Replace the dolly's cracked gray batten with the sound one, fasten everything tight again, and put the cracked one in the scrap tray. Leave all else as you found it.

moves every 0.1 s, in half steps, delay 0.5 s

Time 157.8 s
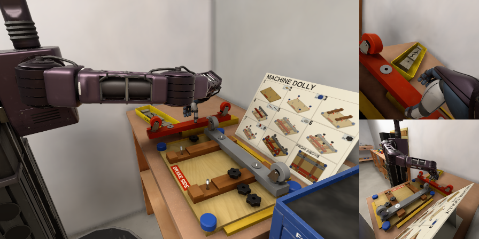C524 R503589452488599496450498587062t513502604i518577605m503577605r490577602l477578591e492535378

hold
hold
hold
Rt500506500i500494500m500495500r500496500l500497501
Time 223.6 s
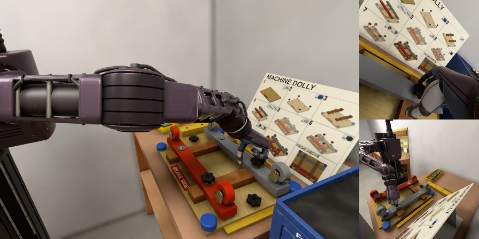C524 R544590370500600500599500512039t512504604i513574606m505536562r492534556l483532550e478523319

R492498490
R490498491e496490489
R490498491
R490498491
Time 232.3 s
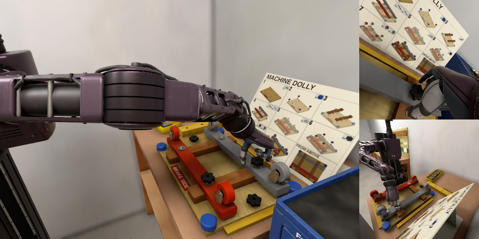C524 R546589371500600500599500512040t512504604i513575605m505536562r492534556l483532550e478523321

R498498501501438497500
R496498501
R496498501500490500500
hold
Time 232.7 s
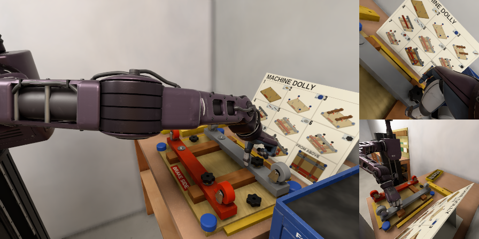C524 R546589371499600500591501543039t512504604i512575605m505536562r492534556l483532550e477525318

hold
hold
hold
Rt500504500i500493500
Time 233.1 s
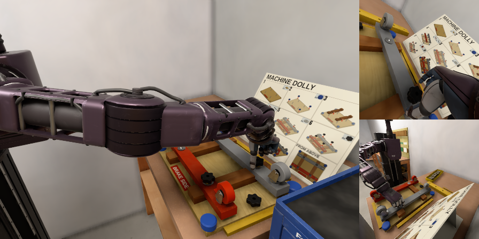C524 R547589371500600500561500579039t512504604i512575605m505536562r492534556l483532550e477532319

hold
Rt500504500i500494500
Rt500504500i500495500
Ri500495500
Rt500504500i500495500
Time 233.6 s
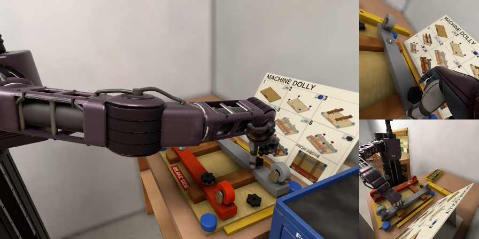C524 R546589371500600500560500580039t512504604i512575605m505536562r492534556l483532550e477532319

Rt500504500i500496500
Rt500504500i500496500
Rt500504500i500496500
Rt500505500i500496500
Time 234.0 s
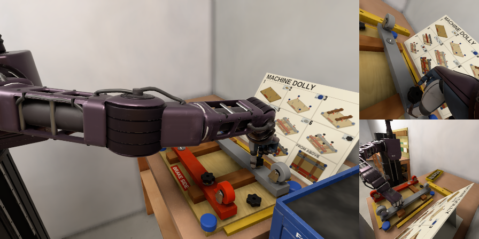C524 R546589371500600500560500580031t512508604i513567605m505536562r492534556l483532550e477532319

Rt501500500i500496500
Rt501506499i501495499
Rt501515497i502487497m500500498r500500497l500500498
Rt502523494i503480493m500500497
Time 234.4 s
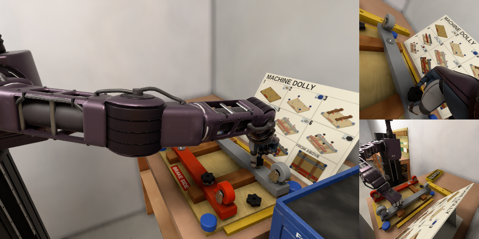C524 R546589371500600500560500580023t512513604i513561605m505536562r492534556l483532550e477532319

R496498500499508498500l501500498
R496498501499526498500t502523494i503479493m500500497r499500498l501500498
R496498501500544500500r499500498
R498498501502554499500m500500497r500500498l500500498
R498498501502558499500
R498498501500558500500t508523495m500500497r500500498l500500498
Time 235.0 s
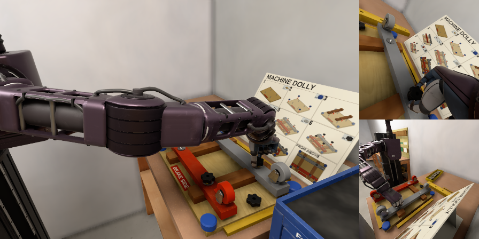C524 R546589370500600500560500580019t513515604i513558605m506536560r492534553l482532548e477532319

R498498501500552500500
R498496501500540500500
R498498501500530500500t509523494m500501498r500501498l500501499
R498498501500522500500
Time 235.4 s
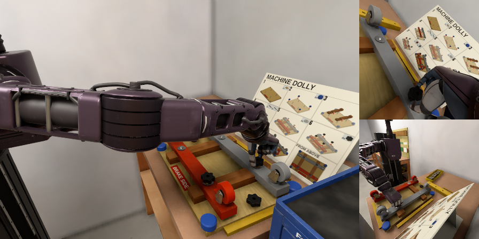C524 R546589371500600500577500564018t509516604i514558605m506536557r492534551l483532546e477528317

R496498501500520500500t511523494
R496498501500520500500
R498498501500520500500
R496498501500520500500t513523494r500501499l500501499
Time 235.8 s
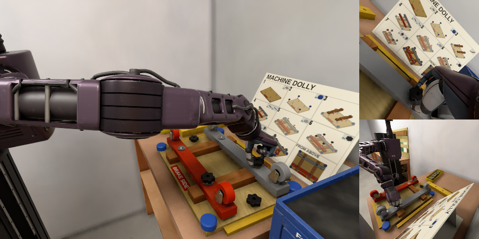C524 R546589371500600500593500536018t508516604i515558605m506536554r492534549l482532545e477524318

R496498501500520500500
R498498501500500500500
hold
hold
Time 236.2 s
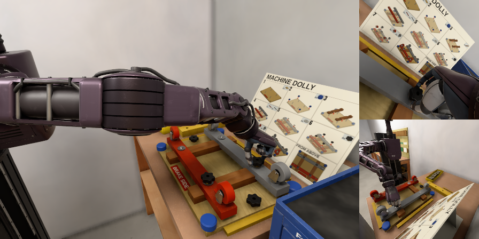C524 R546589371500600500597500525019t508517604i515558605m506537553r492535548l482533544e478524320

hold
Rt512523493i501479493l500501500
Rt512522494
Rt506511498i500490497
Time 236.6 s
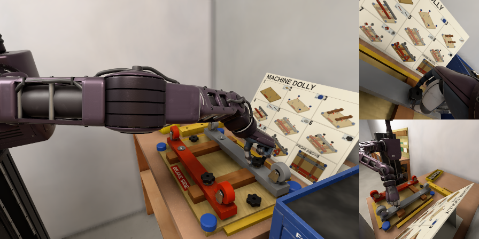C524 R547589370500600500599500514019t509517604i515558605m506538553r492536547l482534543e478524321

R496496501t499500500i501500500l500499500
R496494501t500498500i501502500
R496492501t501496500i500504500
R496482500500500500500t502489500i499511500m500499503r500500501l501499502
R492470497500496500500t502491500i498511500m500499506r500499503
R474464484500492500500t502495500i499507500m500499506r500497504l501499505
R449468469500488500500t501500500i499502500m500500505r500499505
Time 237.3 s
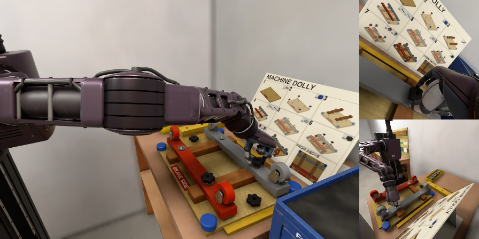C524 R546589370500600500598500518020t510516604i515559605m506538553r492536547l482535543e478524320

R435478446500486500500m500500504
R433488423500484500500i499500500r500500502e453486398
R455498408500482500500r500500502l500500502e452496407
R485504403500482500500e458500426
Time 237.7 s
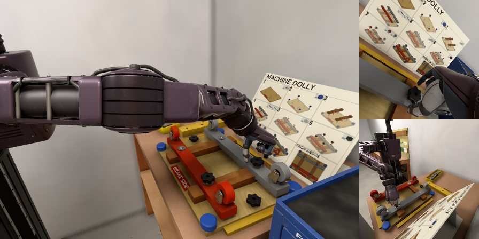C524 R546587370500600500598500518031t511508605i514567605m506537554r492535548l482534544e478523319

R508520417500486500500m500500501r500500502
R513540441500492500500
R508552467
R504550488498498501500
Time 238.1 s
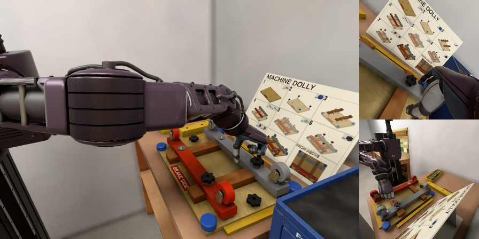C524 R538582363500600500597500525035t512507604i513572605m506536561r492534553l482533548e472520304

R499534498
R499516503
R498504501
hold
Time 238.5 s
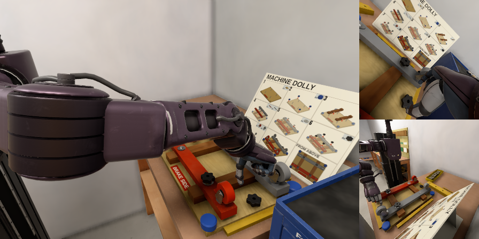C524 R535585345501600501593499536035t512507604i513572605m506536562r492534555l482533550e466521294

hold
R498500501
R498510501
R498522501
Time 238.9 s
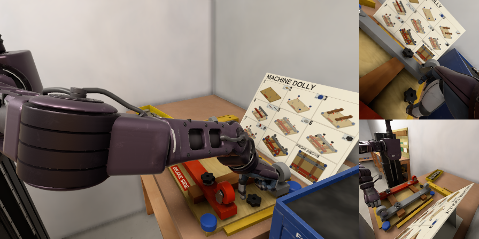C524 R536593344500600500593500537035t512507604i513572605m506536563r492534555l482533550e466524295

R498530501
R499528503
R499518503
hold
hold
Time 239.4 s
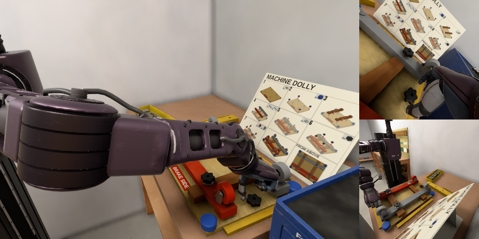C524 R536594343500600500593500537035t512507604i513572605m506536563r492534555l482533550e466524295

hold
Rt500505500i500495500
hold
Ri500495500
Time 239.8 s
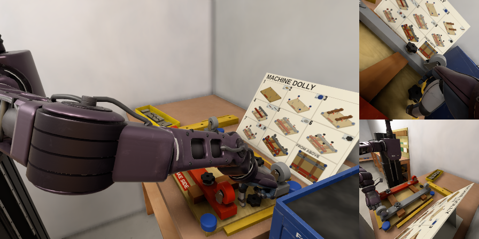C524 R536599344500600500593500537035t512507604i513572605m506536563r492534556l482533550e467527296

Rt500504500i500495500
Rt500504500i500495500
Rt500504500i500495500
Rt500504500i500495500
Rt500504500i500495500
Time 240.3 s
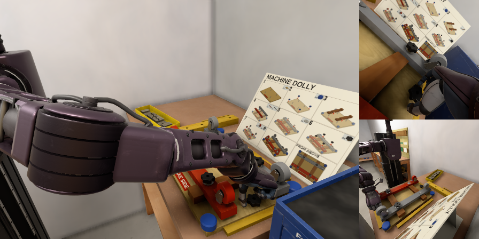C524 R536599344500600500593500537029t512511605i513567605m506536563r492534556l482533550e467527296

Rt500501500i500498500
Rt501507499i501493499m500500499r500500499l500500499
Rt501512498i502488497m500500497r500500497l500500498
Rt501514497i502487496
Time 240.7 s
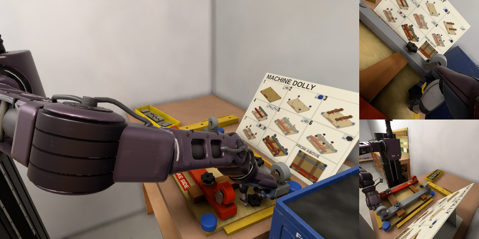C524 R536599344500600500593500537022t512515605i513562605m506536563r492534556l482533550e467527296

R496490501500498500500t501515497i501485496m500500497r500500497l501500498
R496474501500494500500i501486497m500500497l501501498
R496448501500486500500r500500498
R497426503500480500500m500500497r500500498l500500498
R491420516500474500500e491468488
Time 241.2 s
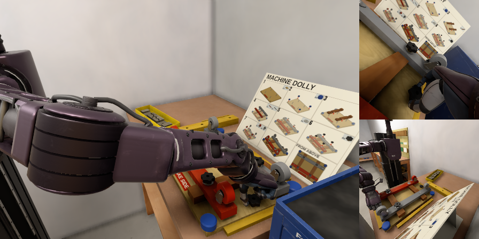C524 R536599344500600500593500537019t513516605i513560606m506536561r492534554l482533549e467527296

R484434536500472500500m500500497r499500498l500500498e497470499
R472458561500472500500
R460480583500470500500
R448492596500468500500m500501499r500501499l500501499
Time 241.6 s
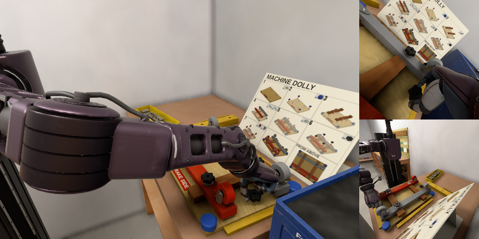C524 R536593344500600500591500542019t513516604i512559605m506536557r492534551l483534546e466525295

R435500597500468500500
R427500593500468500500e513492523
R420498590500468500500e514492525
R416498587501468502500m500501499r500501499l500501499e515494526
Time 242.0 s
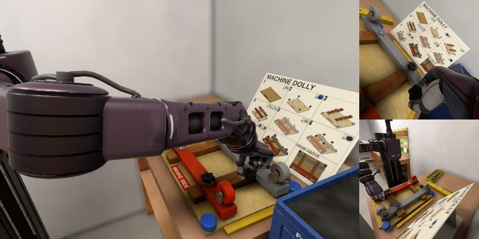C524 R534583349500600500583500555019t513516604i512559605m506536554r492533549l482534544e466520294

R415500583501468502500e516498530
R415500583501468502500e518498534
R416498585500468500500e519494542
R420500581500470500500e520498544
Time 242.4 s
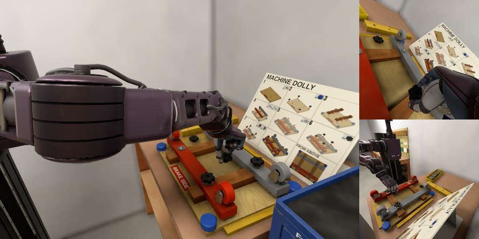C524 R521582369501600500568500573019t513516604i512559605m506537553r492534548l482535543e469519298

R426506575500472500500e519502548
R442510560502478499500e516504539
R460522540502484499500
R480522519
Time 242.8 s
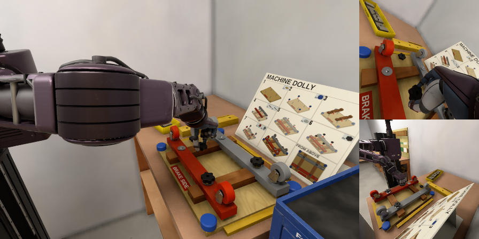C524 R508582383500600500554500584020t513516604i512559605m506538552r492535547l482535543e472518304

hold
hold
hold
hold
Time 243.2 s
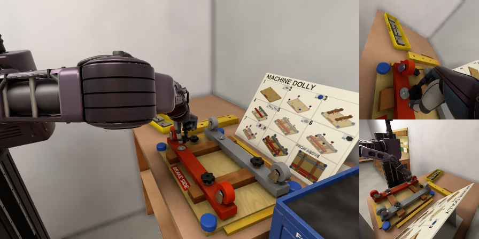C524 R493583398501600500536500593020t513516604i512559605m506538552r492535547l482536543e475518313

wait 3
R496502500498500501500
R493506499
R493508499
R496508500500498500500
R498506501
R498504501500506500500
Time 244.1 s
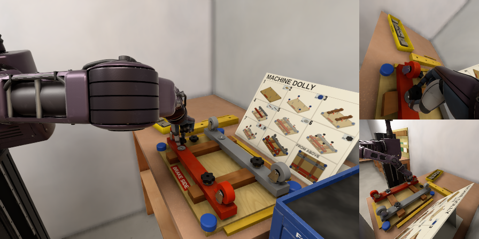C524 R492586399500600501535499594020t513516604i512559605m506538552r492535547l482535543e476519315

R496502501498538501500e500526496
R498500501498576501500
R499498503500600500500
R501498504501600497500e511526545
